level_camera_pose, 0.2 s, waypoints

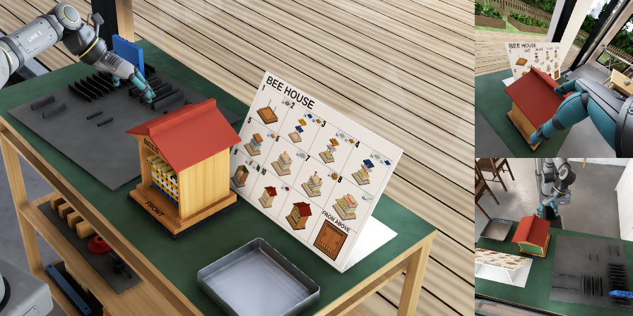R -226 831 1348, 20 93 32, 84 0 -54, 81, tips 13 -10 103, 18 89 104, 3 90 105. Base. Camera 1131, 0 60 80, 100 -1 0
R444708587520593532584500446081t500500500i500500500m500500500 B500500500

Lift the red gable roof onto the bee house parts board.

B515520443
